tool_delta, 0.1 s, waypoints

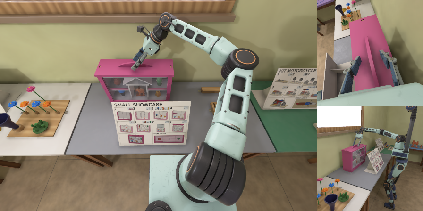R -137 478 624, -65 76 0, 1 0 100, 70. Base. Camera 810, 0 83 56, 100 0 0

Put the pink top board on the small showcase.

R515493472499500499500 B500500500
